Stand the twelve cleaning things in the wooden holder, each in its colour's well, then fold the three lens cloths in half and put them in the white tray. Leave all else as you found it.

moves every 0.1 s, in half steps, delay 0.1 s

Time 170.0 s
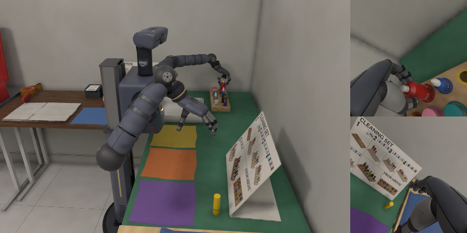C527 R522624468500600500600500493096t515488623i521606624m504606625r487607622l472604602e453634439 L590685751498599513401500489032t516478625i523431625m506431625r490457556l478458551e494634713

L500512500
L500512500t500488497i500505499
L499512498
hold
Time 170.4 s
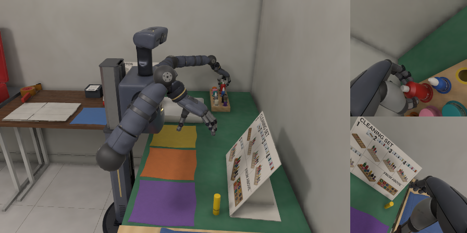C527 R522624468500600500600500493096t515488623i521606624m504606625r487607622l472604602e453634439 L590688751498599513401500489032t515478624i524431625m506431625r490457556l478458551e494634713

hold
hold
hold
Lt500491499i499504500m500504499
L500500500t500497500i500501500m500502500
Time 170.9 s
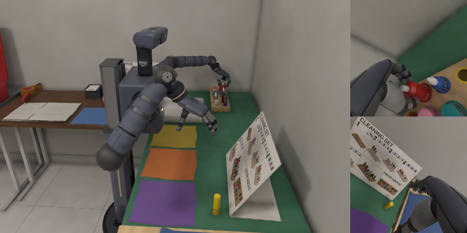C527 R522624468500600500600500493096t515488623i521606624m504606625r487607622l472604602e453634439 L590689751498599513401500489032t515478624i524431625m506431625r490457556l478458551e494634713

Lt500501500i500499500m500499500
Lt500502500i500498500m500498500
Lt500503500i500497500m500497500
Lt500504500i500496500m500496500
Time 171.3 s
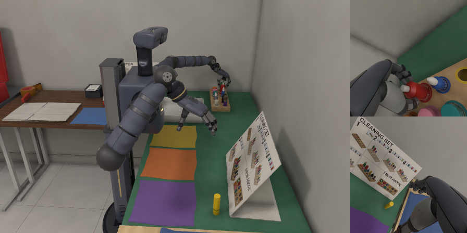C527 R522624468500600500600500493096t515488623i521606624m504606625r487607622l472604602e453634439 L590689751498599513401500489035t515480625i524430626m506429626r490457556l478458551e494634713

Lt500506500i500493500m500492500r500502504l500501501
Lt500504500l501502506
Lt500502500i500496500r500502507l500501504
Ll500501502
